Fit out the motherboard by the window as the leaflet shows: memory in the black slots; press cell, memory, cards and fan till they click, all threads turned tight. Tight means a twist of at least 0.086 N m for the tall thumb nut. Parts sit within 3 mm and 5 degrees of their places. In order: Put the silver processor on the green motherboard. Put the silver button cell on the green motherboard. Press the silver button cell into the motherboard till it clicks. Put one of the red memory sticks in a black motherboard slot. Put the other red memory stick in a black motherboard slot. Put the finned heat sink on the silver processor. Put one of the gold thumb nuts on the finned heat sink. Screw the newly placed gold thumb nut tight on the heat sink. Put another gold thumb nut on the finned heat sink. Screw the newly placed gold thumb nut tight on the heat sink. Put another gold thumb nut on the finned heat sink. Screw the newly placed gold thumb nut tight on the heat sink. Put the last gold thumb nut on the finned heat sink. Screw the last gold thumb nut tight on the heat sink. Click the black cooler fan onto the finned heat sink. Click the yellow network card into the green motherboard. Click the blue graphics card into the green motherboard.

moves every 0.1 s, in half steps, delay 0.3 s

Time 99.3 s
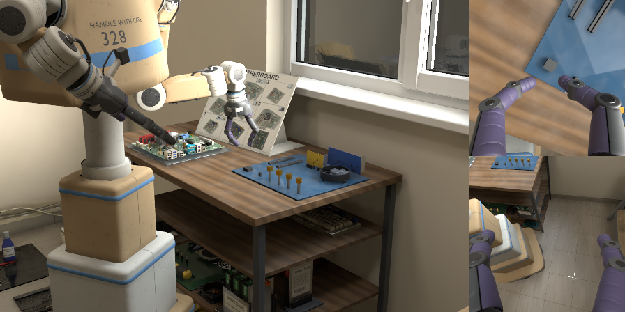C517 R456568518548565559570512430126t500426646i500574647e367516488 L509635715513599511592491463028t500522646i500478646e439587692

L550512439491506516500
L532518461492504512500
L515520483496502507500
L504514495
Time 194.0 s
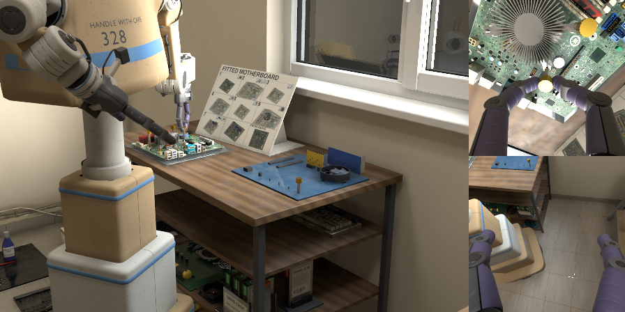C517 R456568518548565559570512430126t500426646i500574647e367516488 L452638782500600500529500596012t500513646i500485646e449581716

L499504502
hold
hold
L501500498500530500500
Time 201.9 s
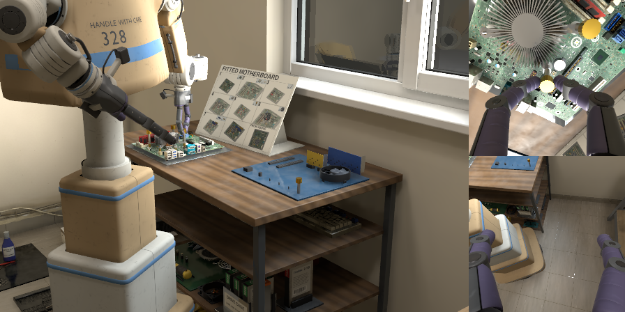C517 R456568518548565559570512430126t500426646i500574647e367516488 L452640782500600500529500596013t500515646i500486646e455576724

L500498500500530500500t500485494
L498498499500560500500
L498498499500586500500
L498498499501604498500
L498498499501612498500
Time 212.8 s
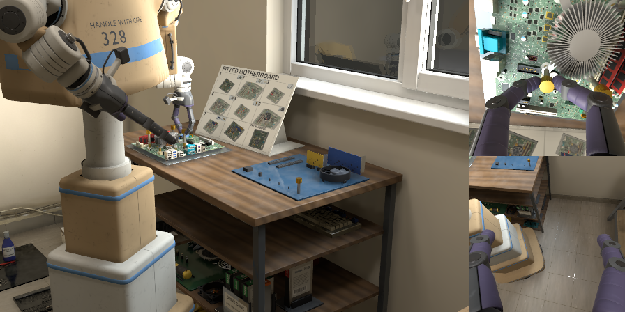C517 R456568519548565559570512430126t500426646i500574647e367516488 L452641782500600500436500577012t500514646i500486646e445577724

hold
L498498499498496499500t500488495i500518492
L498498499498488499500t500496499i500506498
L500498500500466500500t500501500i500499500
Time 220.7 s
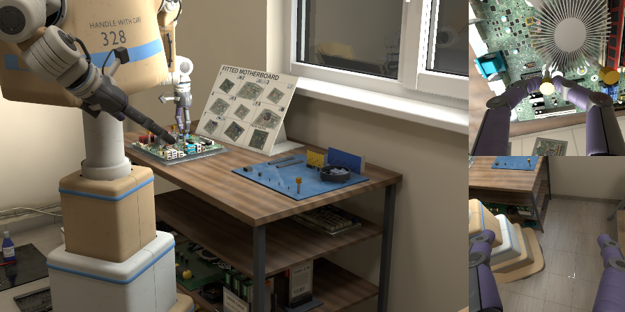C517 R456568518548565559570512430126t500426646i500574647e367516488 L452641782500600499453500588012t500515646i500486647e444576725

Lt500505500i500496500
L502500501500500500500t500506500i500494500
L500500500t500504500
Li500497500
L498498499500494500500
L500496500500474500500
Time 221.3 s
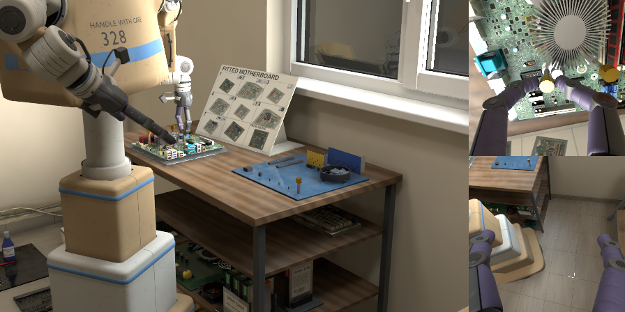C517 R456568518548565559570512430126t500426646i500574647e367516488 L452641782500600500454500589023t500521646i500481647e444576725

L500496500500450500500
L499496502502426501500
L500494500502410501500
L500494500500404500500
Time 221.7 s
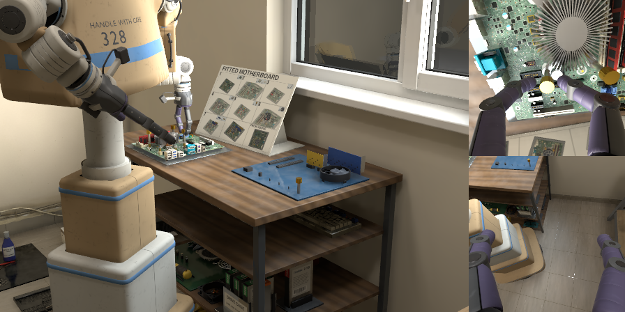C517 R456568518548565559570512430126t500426646i500574647e367516488 L452641782500600499443500582026t500521646i500479647e446577724

L500494500500406500500
L498494499500404500500
L500494500502404501500
L499494502502404501500
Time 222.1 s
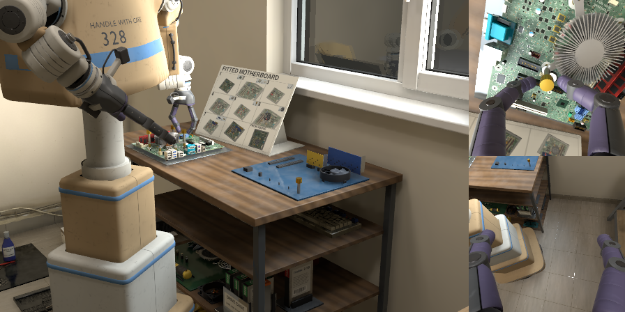C517 R456568518548565559570512430126t500426646i500574647e367516488 L452640782500600500408500539026t500521646i500479647e448579721

L499496502500406500500
L500496500500406500500
L499494502500408500500
L498494501500414500500
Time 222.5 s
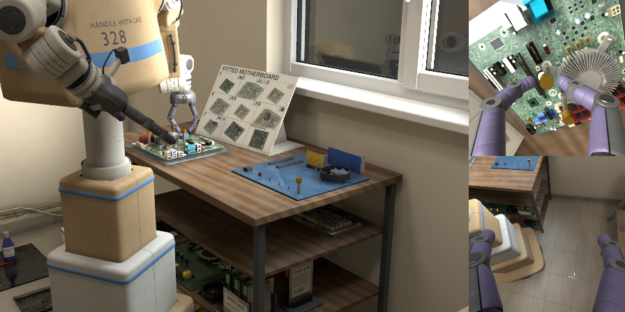C517 R456568518548565559570512430126t500426646i500574647e367516488 L452639782500600500408500461026t500521646i500479647e450581717

L498494501500426500500
L498492499500450500500
L500490500500476500500
L500488500500486500500
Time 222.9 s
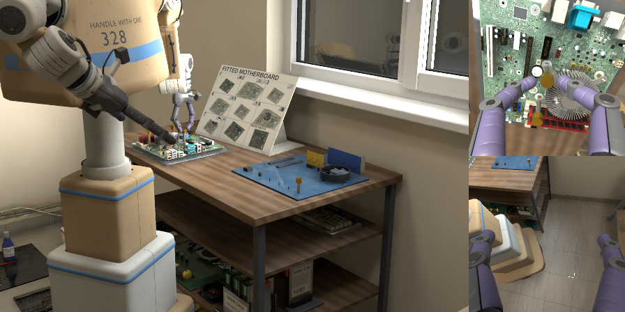C517 R456568518548565559570512430126t500426646i500574647e367516488 L452638782500600500451500413026t500521646i500479647e450581715

L498486499500488500500
L498486499500488500500
L498488499500488500500
hold
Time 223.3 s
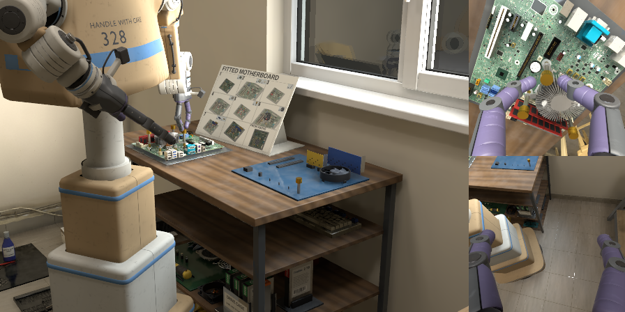C517 R456568518548565559570512430126t500426646i500574647e367516488 L452636782500600500469500405026t500521646i500479647e450582715

hold
hold
hold
L510496493504498501500t500501500i500499500
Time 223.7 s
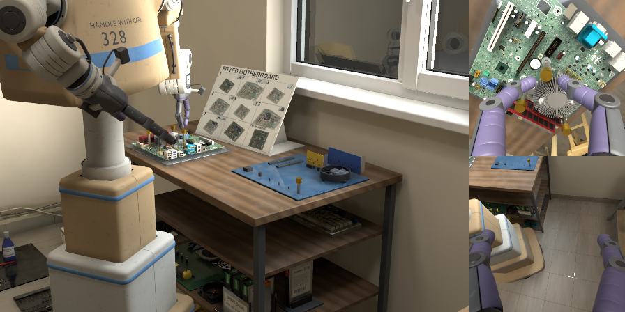C517 R456568518548565559570512430126t500426646i500574647e367516488 L452634782500600500475500403026t500521646i500479647e450582715

L524496480508496500500
L541496464513492499500
L553498451517488499500
L565498437518486495500
L572498429515484492500
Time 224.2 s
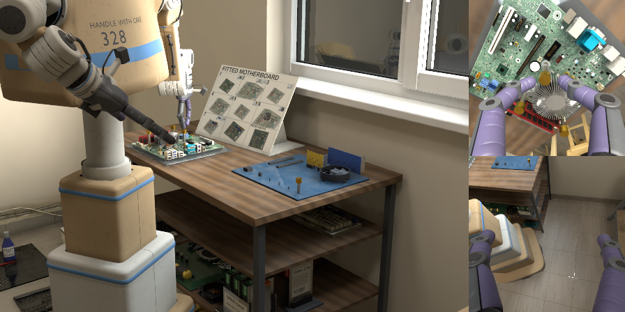C517 R456568519548565559570512430126t500426646i500574647e367516488 L456634779500600504477504403028t500522646i500478647e451584708

L575498426509482490500
L576500424505482489500
L574502423503480488500
L572502423499478489500
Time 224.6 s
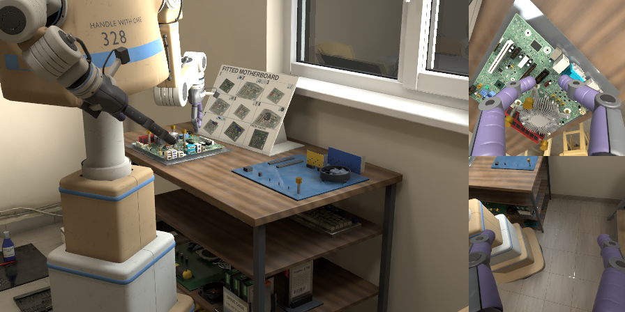C517 R456568518548565559570512430126t500426646i500574647e367516488 L470634766502599516488516402028t500522646i500478647e449588691

L570502422495476488500
L570502420493476488500
L570502420491476487500e489498487
L567502423491476487500e498500493
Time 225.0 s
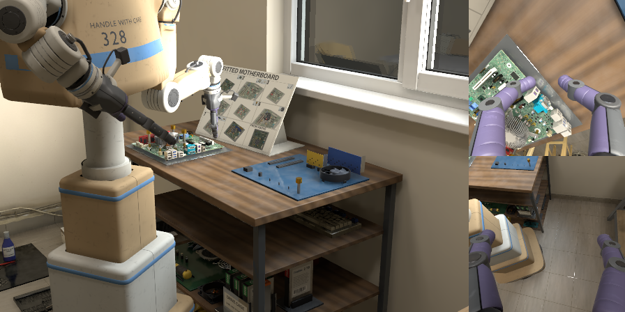C517 R456568518548565559570512430126t500426646i500574647e367516488 L486634749506598518504518402028t500522646i500478647e443588684

L568502420489474488500e502500501
L568502420486474490500
L566502421486474490500
L564504420488476492500
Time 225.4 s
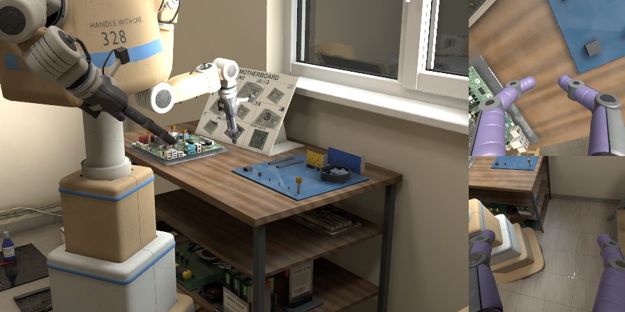C517 R456568518548565559570512430126t500426646i500574647e367516488 L501634731512598515523512404028t500522646i500478647e440588683

L565504419487476494500
L565502417487478496500
L563502416487478496500
L563502416488480499500
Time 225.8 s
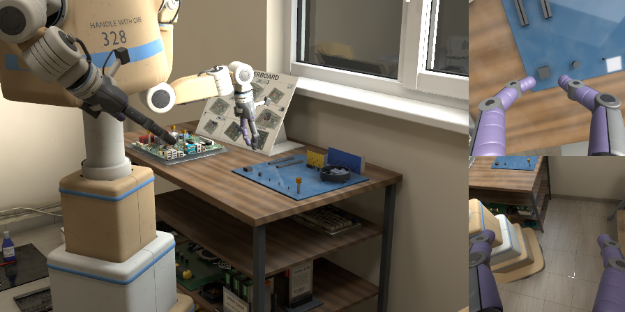C517 R456568518548565559570512430126t500426646i500574647e367515488 L515635713515598509541502409028t500522646i500478647e444588687

L561502416489482503500
L559502415490484506500
L558504412492486508500
L556504412494488513500
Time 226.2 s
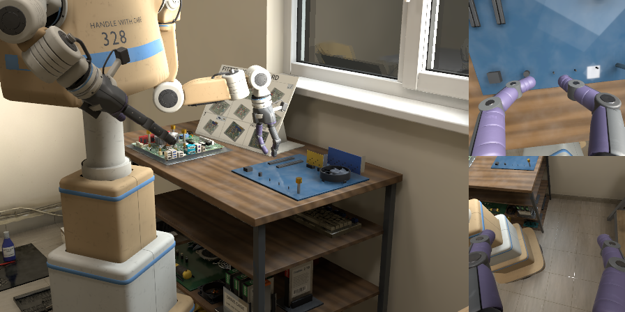C517 R456568518548565559570512430126t500426646i500574647e367515488 L528636694515599504555495417028t500522646i500478647e455588688

L550504420496490515500
L542504433498492514500
L525512457499496510500
L510516480498498506500
